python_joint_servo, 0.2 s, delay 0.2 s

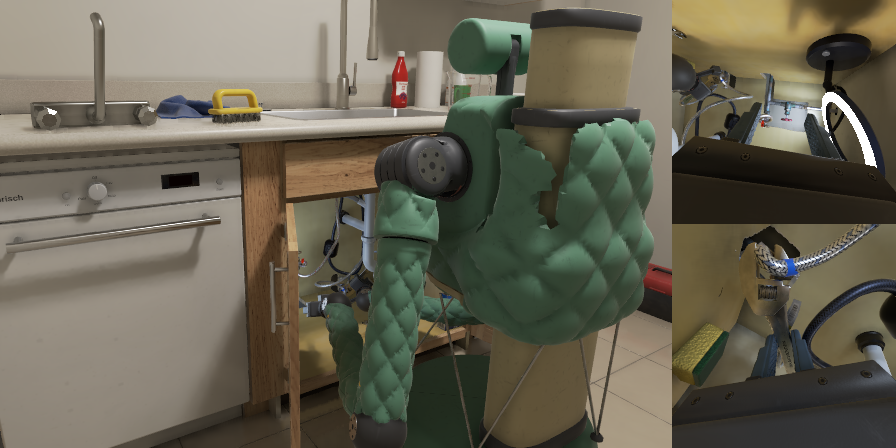R joints 14 5 -26 71 -88 -49 145, 873 -177 98, 90 -43 1, 31 66 68, 21. L joints -18 19 -15 122 -8 -38 17, 592 194 162, 88 -14 -45, 20 98 9, 60. Torso joints 283. Base. Camera -735 932 906, 82 -50 -28, -52 -85 1
right.servo_j([0.241, 0.083, -0.453, 1.241, -1.539, -0.863, 2.531])
right.gripper.move(0.021)
left.servo_j([-0.318, 0.327, -0.268, 2.122, -0.144, -0.655, 0.291])
left.gripper.move(0.060)
torso.move(0.283)
base.move(0.000, 0.000, 0.000)

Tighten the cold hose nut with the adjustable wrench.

right.servo_j([0.236, 0.095, -0.455, 1.221, -1.553, -0.867, 2.803])
right.gripper.move(0.000)
left.servo_j([-0.317, 0.327, -0.268, 2.121, -0.144, -0.655, 0.292])
